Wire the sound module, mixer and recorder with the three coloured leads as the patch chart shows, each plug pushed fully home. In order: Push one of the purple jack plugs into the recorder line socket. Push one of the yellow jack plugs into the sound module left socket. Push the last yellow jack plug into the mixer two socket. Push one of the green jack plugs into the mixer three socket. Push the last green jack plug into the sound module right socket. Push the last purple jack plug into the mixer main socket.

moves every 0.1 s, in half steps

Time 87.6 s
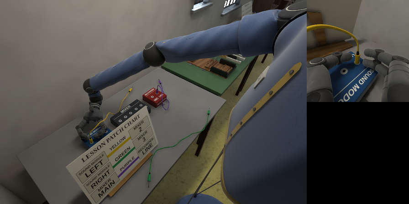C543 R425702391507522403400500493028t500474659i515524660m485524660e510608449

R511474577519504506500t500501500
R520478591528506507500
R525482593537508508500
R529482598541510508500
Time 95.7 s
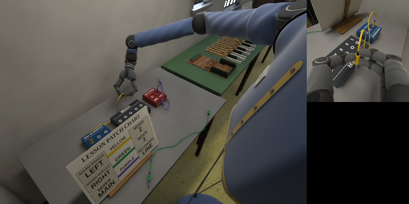C543 R464687456487556418401497514006t500484659i515511660m485513661e575589504

R511486396443500506500e497566474
R516502403447500506500
R515516418457502505500
R510528445471502502500
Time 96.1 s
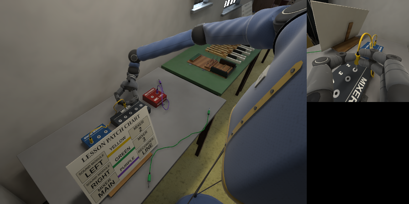C543 R467688438485525404401499515006t500484659i515511660m485513661e577602499

R506534468483500500500
R502522487492500501500
hold
R503498497
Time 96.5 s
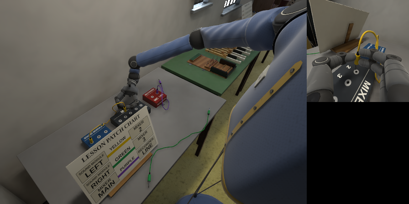C543 R467692436485520403401500515006t500484659i515511660m485513661e574607496

hold
hold
hold
hold
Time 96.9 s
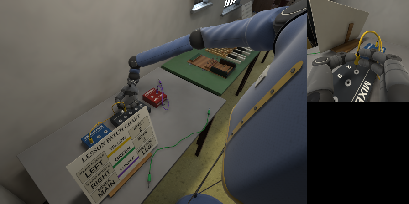C543 R467692436485520403401500515006t500484659i515511660m485513661e574608496

R501498496
hold
hold
hold
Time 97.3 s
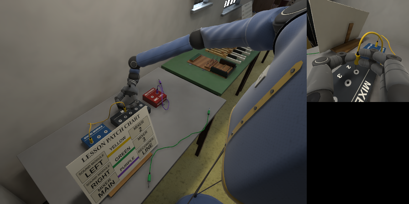C543 R467692435485520403401500515006t500484659i515511660m485513661e574608496

hold
hold
hold
hold
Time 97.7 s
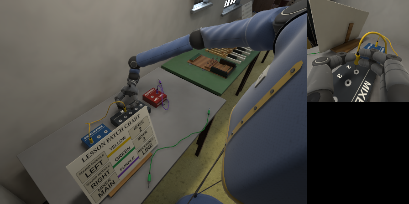C543 R467692435485520403401500515006t500484659i515511660m485513661e574608496

hold
hold
hold
hold
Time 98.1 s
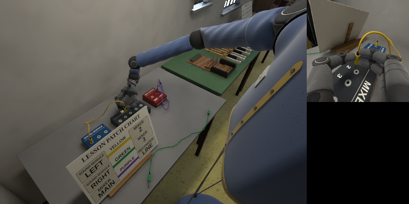C543 R467692435485520403401500515006t500484659i515511660m485513661e574608496

R502502495499500504500t500511494i500492496m500489494
R502510495498500507500t500517489i500487493m500484491
R502516495498500507500t500520487i500485491m500482489
R501520496500502506500
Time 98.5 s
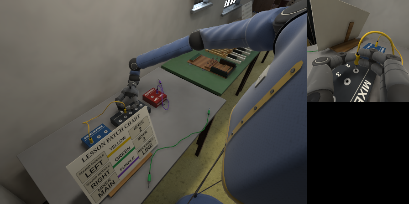C543 R467695435484519403401496515005t500484659i515510659m485513661e573609495

R501522496m500481489
R502522495
R501520496500500500500t500520486
R501522497
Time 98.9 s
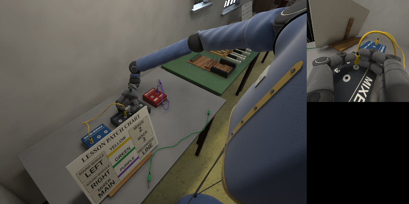C543 R467700435484518403401495516005t500484659i515510659m485513661e571611493

R501524497
R501524497
R501526497
R501530497
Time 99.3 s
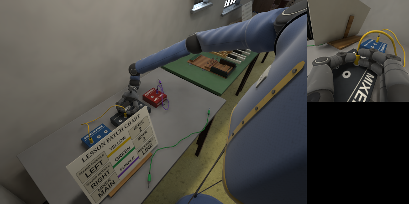C543 R466704435484518403401495516005t500484659i515510659m485513661e568612492

R501524497
R503524497
hold
hold
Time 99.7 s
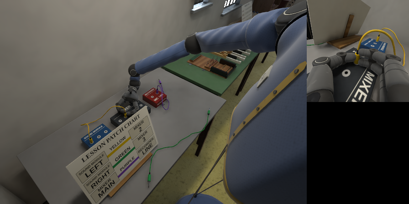C543 R466705435484518403401495516005t500484659i515510659m485512661e566613491

hold
R504508499t500518488i500488493m500484490
R504498499t500508494i500498497m500495494
Rt500495498i500510500m500507498
R503496497t500491499i500514501m500512499
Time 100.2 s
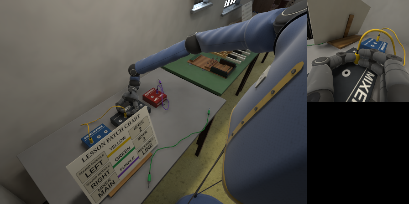C543 R466705435484518403401495516007t500483658i515512658m485513659e568613491

R503494497t500490500i500515502m500513500
R504490499t500494501i500509502m500507501
R510484511i500502501
R518476527504500499500
